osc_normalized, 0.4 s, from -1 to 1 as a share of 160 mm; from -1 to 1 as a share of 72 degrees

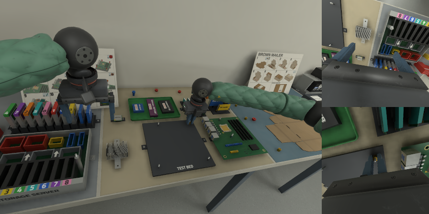R 710 -110 828, 0 0 -100, 0 -100 0, 12. L 583 325 1024, 0 -1 -100, 0 100 -1, 110. Base. Camera 208 247 1380, 72 -27 -64, -23 -96 14

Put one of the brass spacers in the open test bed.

[0.000, 0.003, -0.003, 0.000, 0.000, 0.000, 0.58, 0.000, 0.000, 0.000, 0.000, 0.000, 0.000, -1.00, 0.000, 0.000, 0.000]
